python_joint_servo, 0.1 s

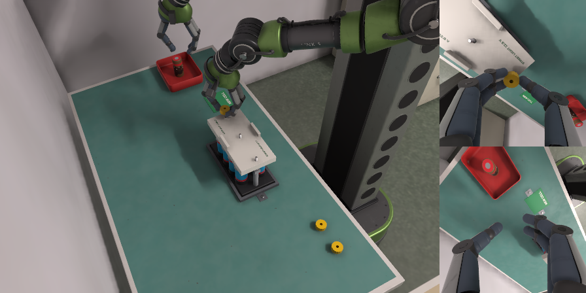R joints 7 -22 104 -22 -47 -145, 368 -287 900, 0 0 -100, -85 53 0, 34, tips 0 -26 145, 12 25 147, -12 25 147. L joints -45 -7 82 7 -35 169, 347 -54 845, 0 0 -100, 63 -78 0, 17, tips 0 18 144, 12 -17 146, -12 -16 146. Torso joints 829. Base. Camera 635 618 1557, -24 -60 -76, -90 43 -6
right.servo_j([0.121, -0.382, 1.814, -0.386, -0.820, -2.526])
right.gripper.move(0.034)
right.move_thumb(0.000, -0.026, 0.145)
right.move_index(0.012, 0.025, 0.147)
right.move_middle(-0.012, 0.025, 0.147)
left.servo_j([-0.779, -0.123, 1.431, 0.127, -0.618, 2.949])
left.gripper.move(0.017)
left.move_thumb(0.000, 0.018, 0.144)
left.move_index(0.012, -0.017, 0.146)
left.move_middle(-0.012, -0.016, 0.146)
torso.move(0.829)
base.move(0.000, 0.000, 0.000)

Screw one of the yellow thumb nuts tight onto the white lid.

right.move_thumb(0.000, -0.026, 0.146)
left.servo_j([-0.779, -0.116, 1.404, 0.131, -0.599, 2.944])
left.gripper.move(0.002)
left.move_thumb(0.000, 0.008, 0.141)
left.move_index(0.012, -0.008, 0.144)
left.move_middle(-0.012, -0.007, 0.143)
